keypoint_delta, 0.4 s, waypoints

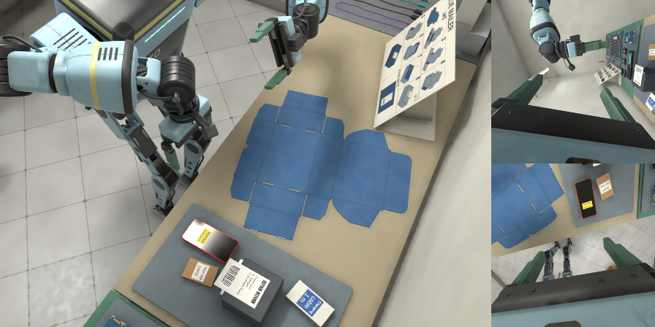R -136 758 538, 0 100 0, -55 0 -83, 110. L 29 666 707, -54 -11 -83, 28 91 -30, 110. Base. Camera 1072, -2 84 54, 100 2 0

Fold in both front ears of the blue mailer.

R500501499500500500500500500 L525529498492499503688505425 B501501500
